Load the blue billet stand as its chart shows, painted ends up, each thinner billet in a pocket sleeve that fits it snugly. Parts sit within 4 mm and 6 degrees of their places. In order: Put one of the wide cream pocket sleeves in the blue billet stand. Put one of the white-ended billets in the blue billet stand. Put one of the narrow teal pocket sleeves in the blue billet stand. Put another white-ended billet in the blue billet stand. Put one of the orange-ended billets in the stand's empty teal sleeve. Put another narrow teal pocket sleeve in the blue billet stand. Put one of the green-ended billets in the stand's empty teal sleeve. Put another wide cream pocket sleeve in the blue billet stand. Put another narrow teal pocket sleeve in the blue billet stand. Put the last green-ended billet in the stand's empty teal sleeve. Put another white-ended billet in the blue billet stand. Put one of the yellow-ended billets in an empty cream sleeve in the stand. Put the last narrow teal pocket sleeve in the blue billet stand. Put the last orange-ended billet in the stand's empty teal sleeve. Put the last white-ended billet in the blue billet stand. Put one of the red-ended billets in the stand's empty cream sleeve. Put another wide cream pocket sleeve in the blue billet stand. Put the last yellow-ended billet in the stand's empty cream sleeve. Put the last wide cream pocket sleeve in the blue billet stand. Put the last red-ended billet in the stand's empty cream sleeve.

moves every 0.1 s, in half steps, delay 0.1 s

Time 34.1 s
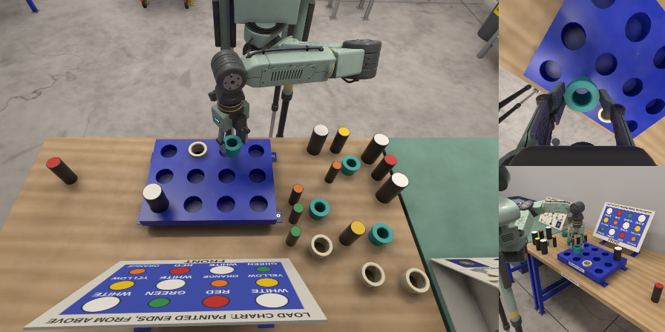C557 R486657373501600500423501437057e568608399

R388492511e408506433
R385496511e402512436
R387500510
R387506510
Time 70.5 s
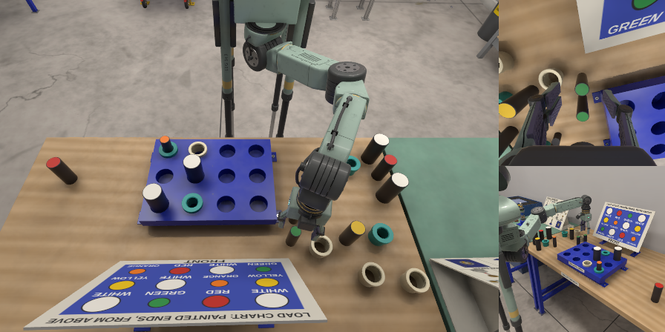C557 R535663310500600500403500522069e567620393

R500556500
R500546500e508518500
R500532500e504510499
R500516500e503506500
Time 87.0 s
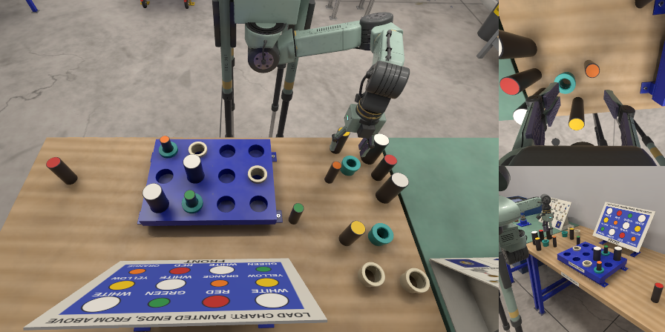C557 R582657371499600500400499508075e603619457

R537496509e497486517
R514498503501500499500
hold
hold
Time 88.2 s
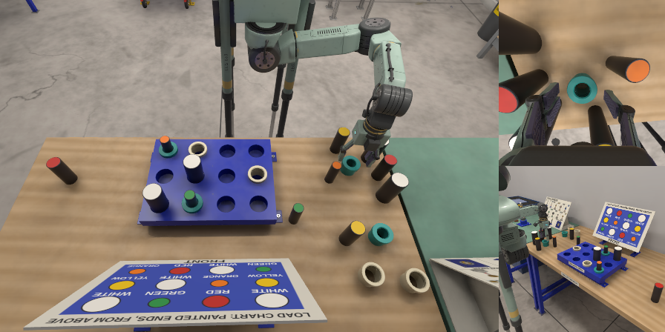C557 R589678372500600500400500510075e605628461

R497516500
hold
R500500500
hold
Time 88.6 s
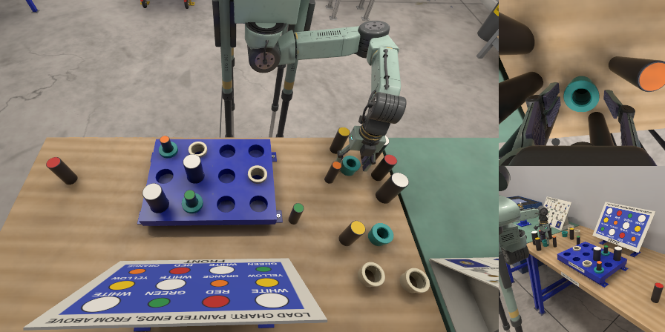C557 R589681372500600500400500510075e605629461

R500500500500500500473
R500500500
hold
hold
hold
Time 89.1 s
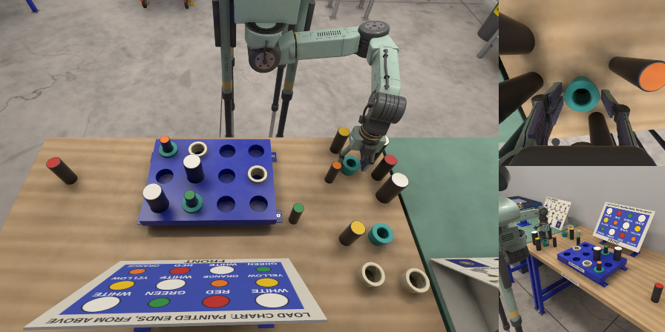C557 R589681372500600500400500510058e605629461

hold
hold
hold
R500496500
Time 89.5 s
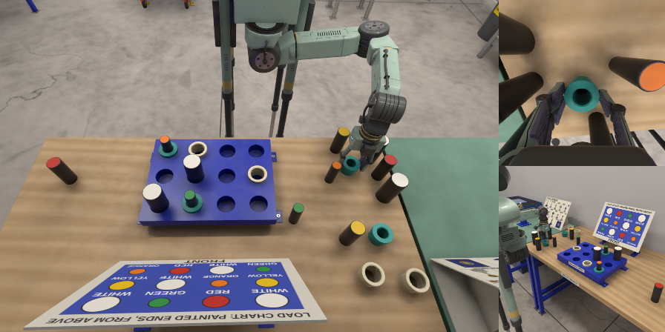C557 R589681372500600500400500510057e605629461

R500474500
R500444500
R494416500e492458497
R484402501e487448493
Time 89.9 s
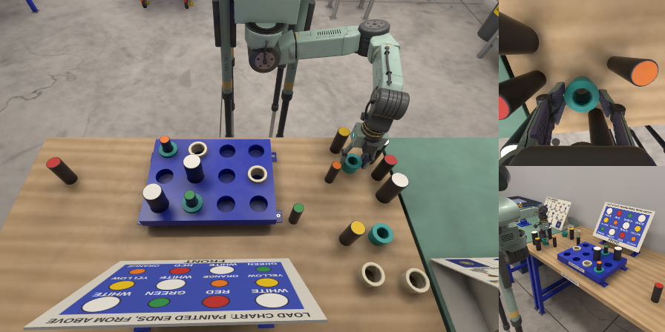C557 R589673372500600500400500510057e604624460

R465406504500498500500e486448491
R443422505500496500500e486454488
R421446507500492500500e486460486
R404466507501490501500e488466484
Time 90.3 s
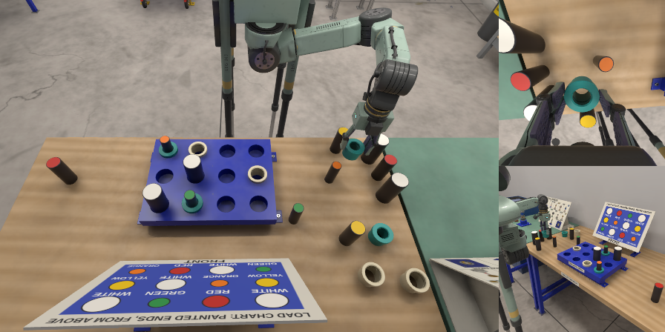C557 R580655373501600499400501508057e601614458

R391482508501488501500e488468479
R388494508501488501500e486470474
R390504510499486501500e485472473
R390510510499484501500e485478464
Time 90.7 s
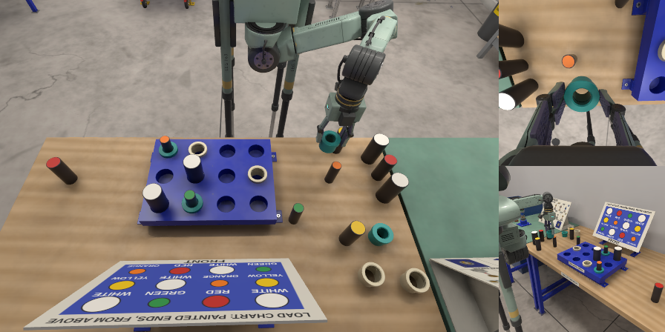C557 R558652375501600500400501499057e598607453

R390512510500484503500e492500446
R390512510501486501500e490502438
R388514508501486501500e486506428
R390516510501486501500e480506422
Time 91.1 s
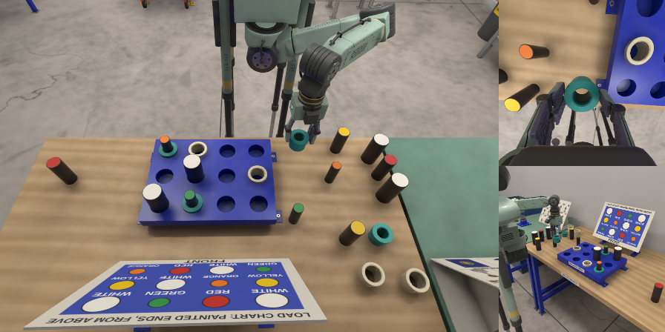C557 R536655377501600500401501488057e595606441

R394522508500490503500e480518416
R404528507499492501500e477520419
R425532506499494501500e480516436
R455530505
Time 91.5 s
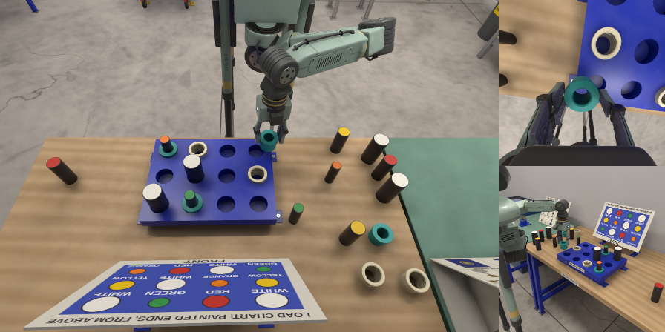C557 R515659379501600500402501481057e590609425

R480518503
R494508500
hold
hold
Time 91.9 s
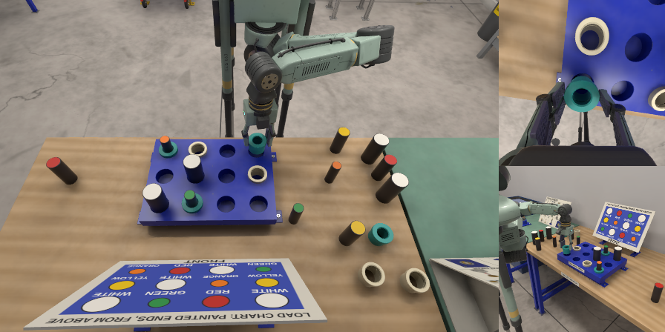C557 R511663379500600500402500480057e590610423

R499504499
R500510497
R500516497
R499516499
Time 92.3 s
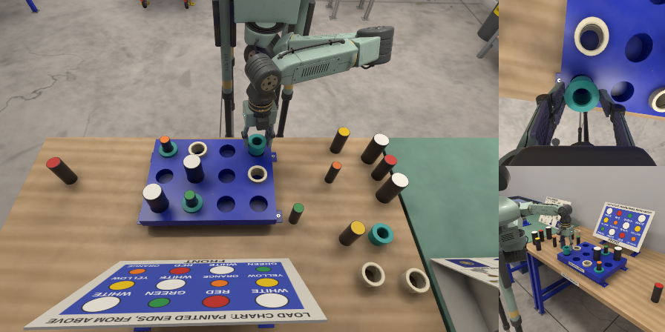C557 R511664379500600500402500480057e590611423

R500516500
R500518500
R500530500
R500536500
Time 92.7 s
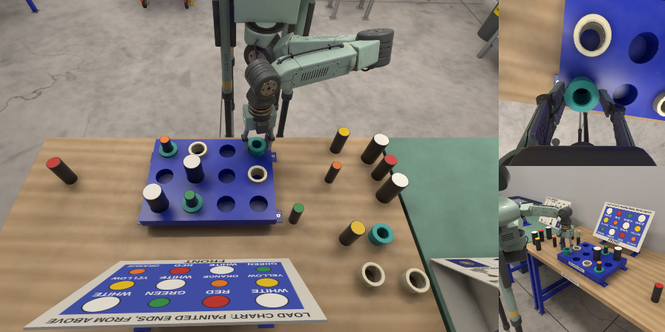C557 R511668379500600500402500480057e590613422

R500530500
R500516500
R500506500500498500500
hold
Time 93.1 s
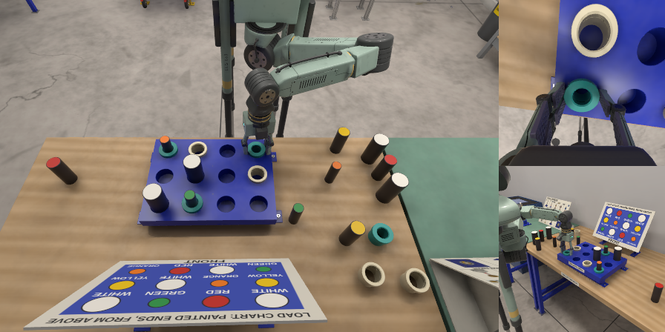C557 R511673379500600500402500480057e591614421

hold
R500502500500500500515
R500500500500500500514
hold
R500494500
R501478499e497486506
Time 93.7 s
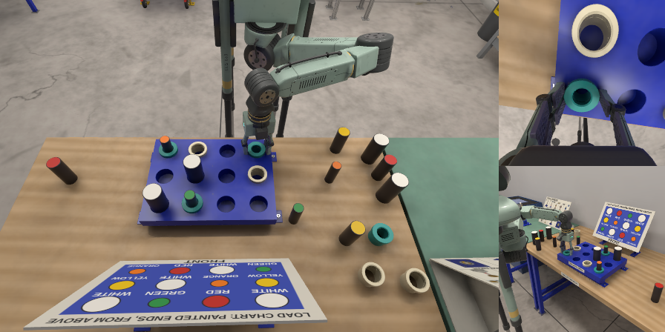C557 R511673379500600500402500480059e590614421

R506464492e496482507
R516460471e496486504
R529466447500498500500
R541474424
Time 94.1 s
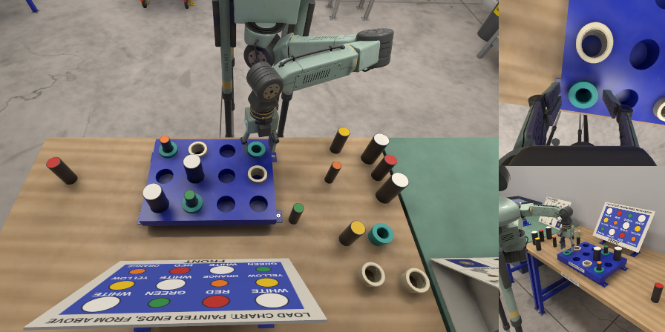C557 R514665373500600500402500479071e590612422

R547482413500496500500
R552486405500494500500e489504477
R551492406500494500500e486502474
R551494406499494499500e482504470
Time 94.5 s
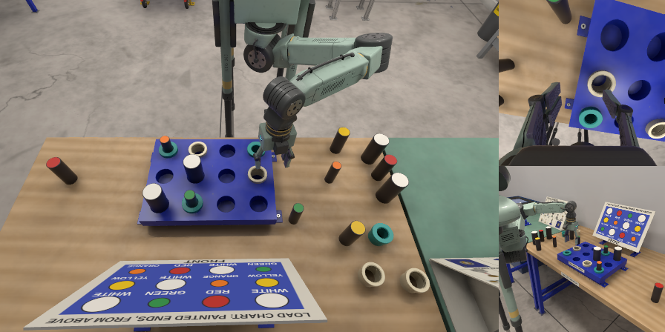C557 R524662355499600501403500476071e588613417

R551494403e481508466
R552494402499496499500e477506464
R550494407499496499500
R544498421496496499500
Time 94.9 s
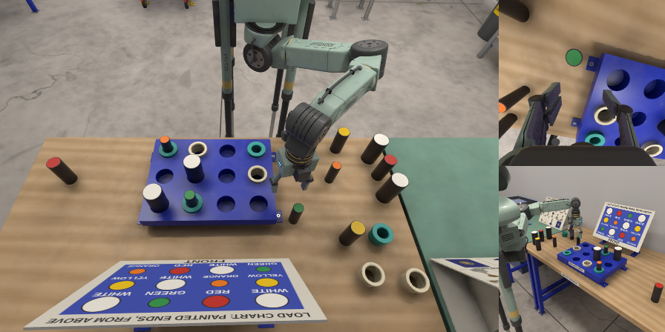C557 R534661335500600501404500473071e582615409

R534498437496496499500
R520500464
hold
hold
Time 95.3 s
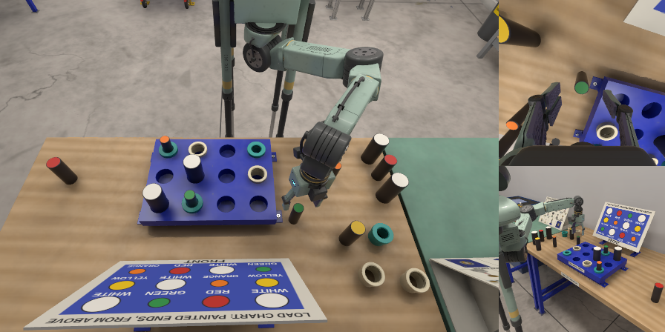C557 R539661327500600500404500471071e580616405

hold
R500518497500500500474
R501538496e503512497
R501554496
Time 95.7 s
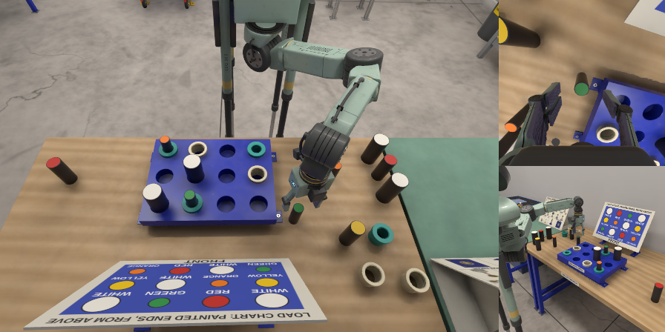C557 R539665326500600500404500471067e580617405

R501554499
R500542500
R500528500
R500514500
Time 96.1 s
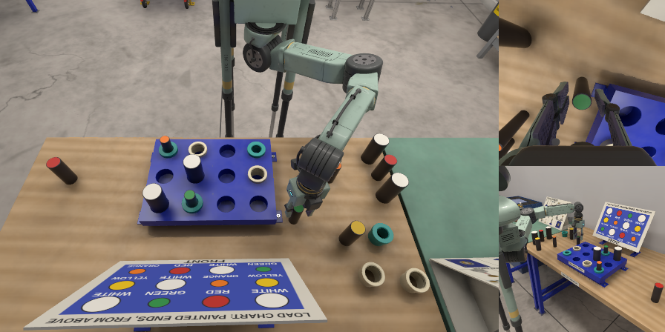C557 R539673326500600500404500471045e582622405

hold
R500500500
hold
R500500500500500500473
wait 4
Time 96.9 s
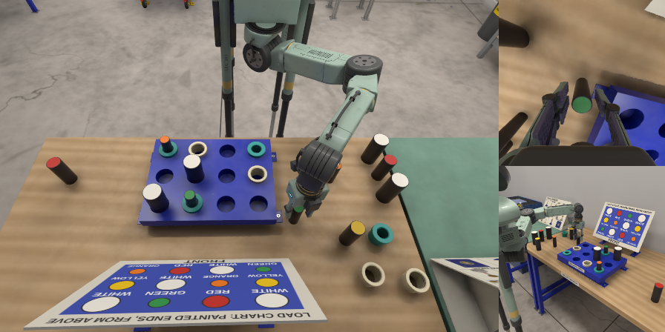C557 R539674326500600500404500471044e582622405

hold
hold
hold
hold
